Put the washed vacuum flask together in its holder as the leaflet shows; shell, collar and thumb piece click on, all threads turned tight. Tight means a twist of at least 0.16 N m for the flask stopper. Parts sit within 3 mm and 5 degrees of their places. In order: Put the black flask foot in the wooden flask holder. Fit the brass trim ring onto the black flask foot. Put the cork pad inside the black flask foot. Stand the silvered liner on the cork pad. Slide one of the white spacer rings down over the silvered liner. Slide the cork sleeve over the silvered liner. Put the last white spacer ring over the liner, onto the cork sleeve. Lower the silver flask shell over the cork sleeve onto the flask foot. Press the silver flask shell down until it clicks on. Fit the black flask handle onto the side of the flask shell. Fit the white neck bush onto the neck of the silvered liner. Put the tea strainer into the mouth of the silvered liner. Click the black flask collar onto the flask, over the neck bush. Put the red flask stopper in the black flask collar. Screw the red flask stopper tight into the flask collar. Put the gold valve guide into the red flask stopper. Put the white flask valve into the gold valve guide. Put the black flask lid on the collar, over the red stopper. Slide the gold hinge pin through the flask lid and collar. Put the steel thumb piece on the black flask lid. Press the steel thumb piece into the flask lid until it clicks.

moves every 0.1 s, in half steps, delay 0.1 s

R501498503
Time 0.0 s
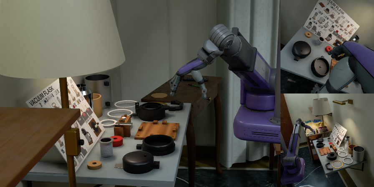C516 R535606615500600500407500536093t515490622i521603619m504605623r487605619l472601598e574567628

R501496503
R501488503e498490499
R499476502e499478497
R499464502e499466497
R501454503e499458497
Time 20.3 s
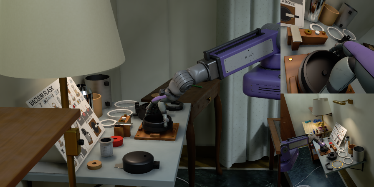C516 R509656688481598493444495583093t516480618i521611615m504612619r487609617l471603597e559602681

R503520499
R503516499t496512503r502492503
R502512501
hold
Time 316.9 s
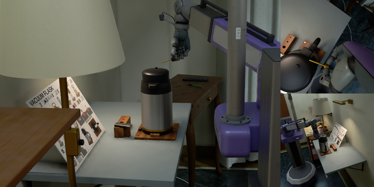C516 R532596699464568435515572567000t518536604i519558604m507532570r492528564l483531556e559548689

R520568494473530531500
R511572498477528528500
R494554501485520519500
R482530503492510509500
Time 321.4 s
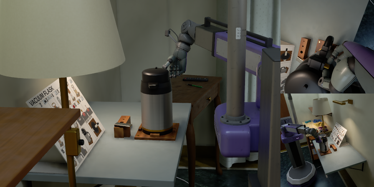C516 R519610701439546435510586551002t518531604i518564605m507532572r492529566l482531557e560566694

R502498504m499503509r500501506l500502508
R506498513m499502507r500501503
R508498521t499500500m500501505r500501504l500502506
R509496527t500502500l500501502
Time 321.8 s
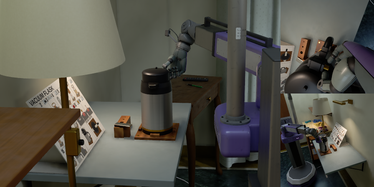C516 R520610702439545435510586551009t517527604i518567605m506535584r492530575l482531567e560566696

R506492525l500501502
R505484518l500500502
R505482508
hold
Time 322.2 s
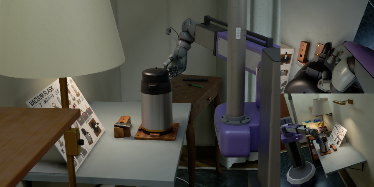C516 R521608708439546435510586551008t517529604i518567605m507536586r492531578l482532570e561564701

hold
hold
Rt500500501i499501502
Rt501494507i498509509
Rt502481515i497523514
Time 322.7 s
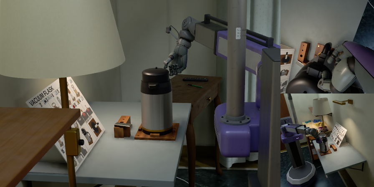C516 R521607708439546435510586551008t517529604i518567606m507536586r492531578l482532570e561564701

Rt500469517i498530512
Rt499469511i500525505
Rt499478504i501516499
Rt500489500
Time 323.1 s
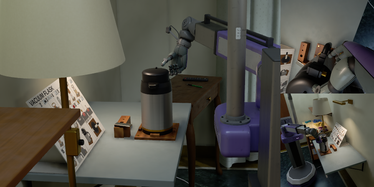C516 R521607708439546435510586551055t518497622i515599620m507536586r492531578l482532570e561564701

Rt499495500
Rt497498500
R501484498502500497500t497504500i499497501
R498462499507500493500t498508500i499493502
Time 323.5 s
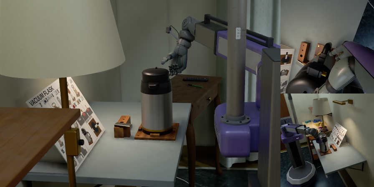C516 R521607708440546435510585551064t516490622i516603619m507536586r492531578l482532570e561563701

R483452501515500488500t500511500i500491503
R455460507521498482500t500510500i500490503
R428484516523498479500t500510499i500490502
R411514521522500481500t500510500i500489502
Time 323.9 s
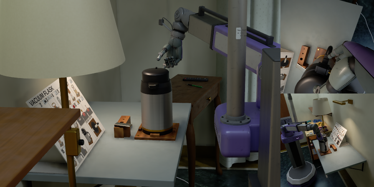C516 R515600709445559440518578560048t515501622i515593622m507536586r492531578l482532570e554555698

R402534523521500482500t500510500i500489501
R400540524520500484500t500508500i500489501
R399542521521500482500t500506500i500489500
R398544518522502483500t500505500i500496500
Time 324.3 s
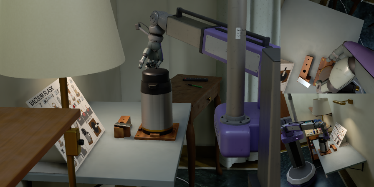C516 R495607715454573449527566570030t515513622i515579623m507536586r492531578l482532570e531556698

R403548507525502480500t500505500i500497500
R409554490526500478500t500506500i500497500
R423560465529500476500t500498500i500495500
R441562441529500476500t500503499i500490499m500499498r500499497l501500498
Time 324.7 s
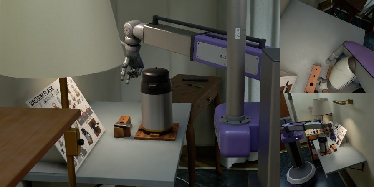C516 R476618716466586462535549580021t515519622i515574623m507536586r492531578l482532570e506562694

R463560420529500476500t500499500i499500500m499500501r500500499l500500501
R484560407528500475500t500504500i500502500l500500501
R494556401527500477500t500502500i500502500m500501501
R498556399526500478500t500504500i500502500
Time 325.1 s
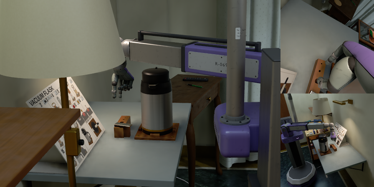C516 R469631700483597481542525587019t515519622i515571623m506536587r492531578l482532570e491574672

R500556407526500478500
R499558423523500479500
R499558450515500484500
R501552477508500491500
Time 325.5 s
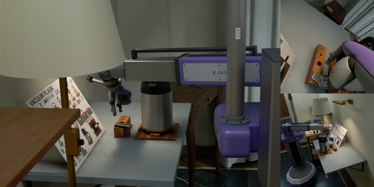C516 R469643683497600498544503590017t515523622i515572623m507537586r492531578l482532570e485588648

R502536494503500495500
R502516501
R502504501500500500500
hold
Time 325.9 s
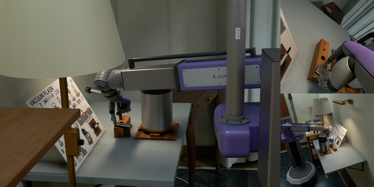C516 R469650682501600501544499590017t515523622i515572623m507537586r492531578l482532570e482596644

hold
R502506501
R502514501500502500500
R502518501
R502516501
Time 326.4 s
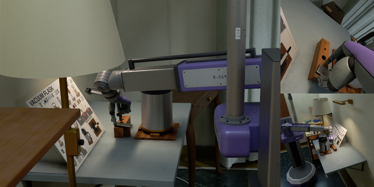C516 R469652682501600501545499589017t515523622i515572623m507537586r492531578l482532570e482599644

hold
R503502499
hold
hold
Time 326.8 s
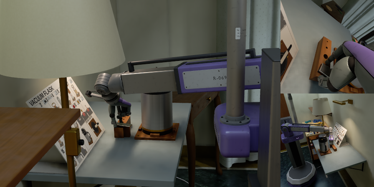C516 R469654682501600501545499589017t515523622i515572623m507537586r492531578l482532570e482600644

hold
Rt500503500i500495500
Rt499505500i500494500
Ri500494500
Rt500505500i501494499
Rt500504500i501495499
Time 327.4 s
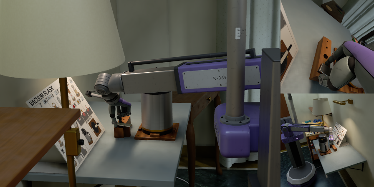C516 R469654682501600501545499589010t515527622i515567623m507537586r492531578l482532570e482600644

Rt500504500i500501500
Rt500504499i500497500
Rt502513495i502487497m500498497r500499496l501500497
Rt503520492i504477494m500498496l502499496
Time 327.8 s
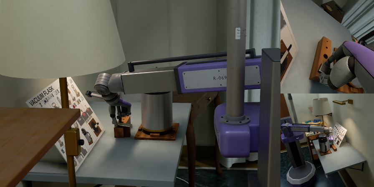C516 R469654682501600501545499589007t515529622i515567623m507537586r492531578l482532570e482600644

Rt503521491i504476493m500498496r500499496
Rt502522491m500498496r500499496l502500496
Rm500498496r500499496l502499496
Ri503476493m500499496r500499496
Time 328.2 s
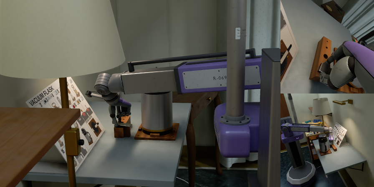C516 R469654682501600501545499589004t515531621i517565623m507534582r492530574l483531566e482600644

Rt503521492m500499496r500499496l501499496
Rm500499496r500499496
Rm500499496r500499496l500500497
R502488501m500499496r500499496
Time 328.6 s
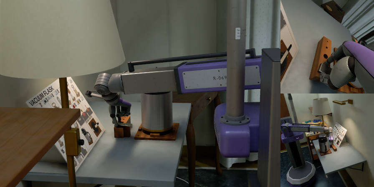C516 R469654682501600501545499589003t515531621i517565623m507533577r492529570l484530561e482600644

R502476501499498502500m500499496r500499496l500501498
R503458499499488502500
R501440498502474501500t504521492i502477493m500500497r500500497l500501499
R503418499502460501500
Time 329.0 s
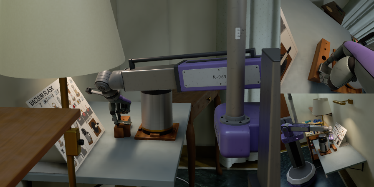C516 R469648682500600501540500592002t515531621i517564623m507531572r492528566l483531558e485593643

R503400499502450501500
R504392500502444501500m500501499r500501498l501500500
R503392502502444501500
R507398512502444501500
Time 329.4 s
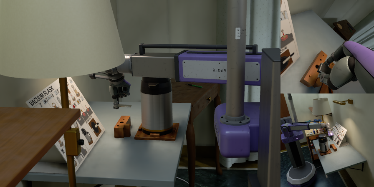C516 R469631682499600501510499599003t515531622i517565623m507532571r492528565l483531557e493580642

R514408523502444501500
R520420539502444501500
R525430549501444503500
R534438555501444503500
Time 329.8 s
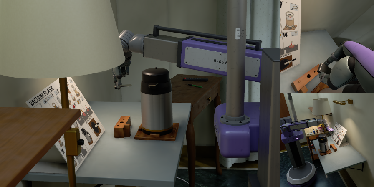C516 R471612687499600502470498595003t515531622i517565623m507533570r493529564l483531557e505565647

R546442555502444501500t504521492r499500498
R561444541502444501500
R578446526501444503500
R594448508501448503500
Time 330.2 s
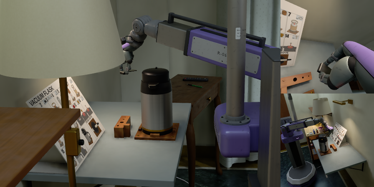C516 R480600697497600502436497576003t516530622i517565623m507533570r492529564l483531557e520555661

R602452492502452501500
R606456482500454500500
R602462482500454500500
R580484487500456500500
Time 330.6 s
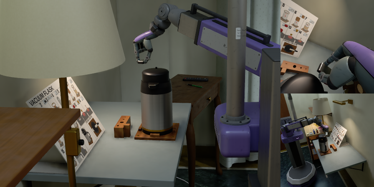C516 R502589697495600502411495546003t517530622i517564623m507533570r492529564l483531557e548546667

R556512491498462499500
R527532496498476499500
R511536498498488499500
R504522498
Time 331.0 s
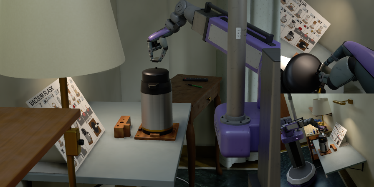C516 R511590695494600501403494525003t517530622i517564623m507533570r492529564l483531557e555548670

hold
hold
R501498498
hold
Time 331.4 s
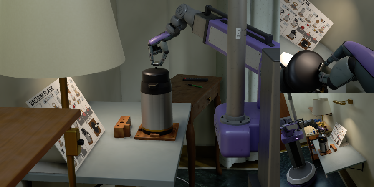C516 R511593695495600501403495524003t517530622i517565623m507533570r492529564l483531557e555551671

R503500499501496498500
R502500501506492499500
R502504501506492499500
R503508499
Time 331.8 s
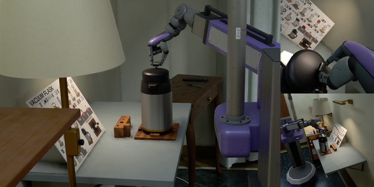C516 R511594695495600503402495520003t517530622i517565623m507533570r492529564l483531557e554551671

R503510499
R503508499
R503506499
hold
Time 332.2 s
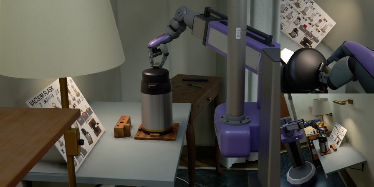C516 R511596695496600503402495519003t517530622i517565623m507533570r492529564l483531557e554553671

R501500498
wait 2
Rt502516494i501482495r500500499
Rt501506499i500494499l500500501
Rt500499500i500501500r499500500l499500500
Rr499500500l501500500
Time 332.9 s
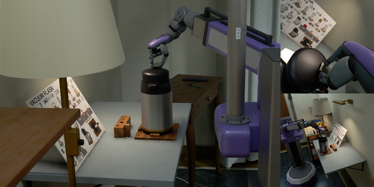C516 R511596695496600503402495519005t517529622i517565623m507533570r492528564l483531557e554553671

Rr500500499l501500500
Rt500499500i500501500r501500500l501500500
Rt500497499i500503500
Rt500496499i500505500
Rt500496500i500504500
Rt500498501i500502500m500500505r499500503l500500502
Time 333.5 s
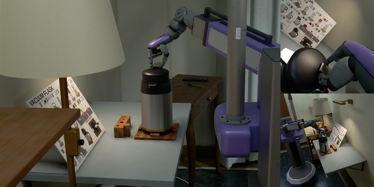C516 R511596695496600503402495519009t516526621i517569623m507533570r493528564l483531556e554553671

R503496499t499500501i499500500m500501505r499502506l500500508
R501490498498500499500m500502511r499501508l500500506
R499482497498502496500
R499478497497502493500i499499500m500502505r500500505l500500505
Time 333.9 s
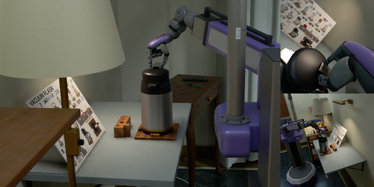C516 R511596695496600502402496519012t516525622i516571623m507533576r492530570l483531562e554552671

R500480496497502493500m500502506r500501505l500502507
Rr500502504l499502507
R501494498498502499500r500501502l500501503
Rm499501502r500501501l500501502
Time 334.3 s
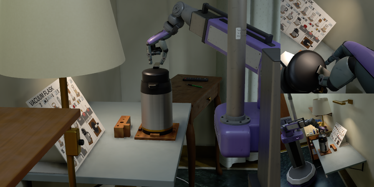C516 R511593695500600501402500521013t516525622i515570623m507536584r492530577l482532568e552549672

hold
Rm500500501l500500502
Rt499504500i500494499
Rt499505500i500493499l500500501
Rt500505500
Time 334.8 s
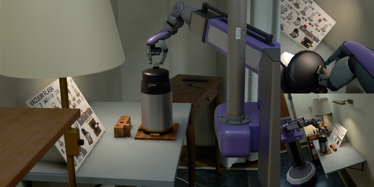C516 R511592695500600500402500521012t515525622i515569623m506536587r492532578l482532570e552548672

Rt500505500i500499500
Rt500505500
Rt500504500
Rt500505500i500499500
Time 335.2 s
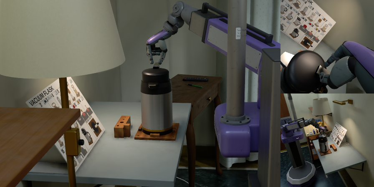C516 R511592695500600500402500521003t515533622i515564622m507536587r492532578l482532570e552549672

Rt500504500i500497500
Rt500504500
Rt500504500i501496499
Rt500504500i501495499
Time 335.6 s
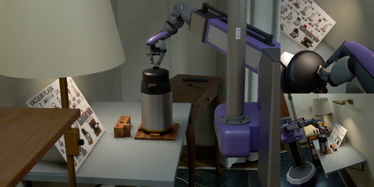C516 R511592695500600500402500521000t515537622i516562622m507536587r492532578l482532570e552549672

Rt500504500
Rt500505500i499504501
Ri499504501
Ri500501500
